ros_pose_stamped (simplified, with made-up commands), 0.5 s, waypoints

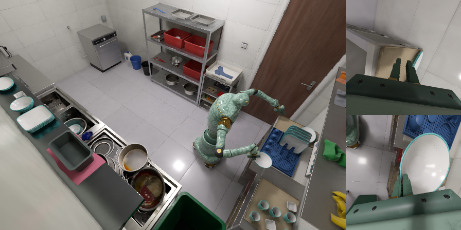R 479 -350 986, 35 19 -92, 85 34 40, 2. L 655 558 871, 83 1 -57, 56 1 83, 16. Base. Camera 196 -1391 2499, -34 55 -76, 84 54 1
right_pose: {position: {x: 0.4791, y: -0.3498, z: 0.9863}, orientation: {x: 0.546, y: 0.812, z: 0.181, w: 0.094}}
right_gripper: {position: 0.0024}
left_pose: {position: {x: 0.6553, y: 0.5584, z: 0.8706}, orientation: {x: 0.620, y: 0.631, z: 0.331, w: 0.329}}
left_gripper: {position: 0.0157}
base: {forward: 0.0000, left: 0.0000, turn_left: 0.000}

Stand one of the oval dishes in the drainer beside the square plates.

right_pose: {position: {x: 0.4787, y: -0.3503, z: 0.9868}, orientation: {x: 0.546, y: 0.812, z: 0.183, w: 0.095}}
right_gripper: {position: 0.0000}
left_pose: {position: {x: 0.6549, y: 0.5580, z: 0.8711}, orientation: {x: 0.620, y: 0.631, z: 0.331, w: 0.329}}
base: {forward: 0.0581, left: -0.0237, turn_left: -0.048}
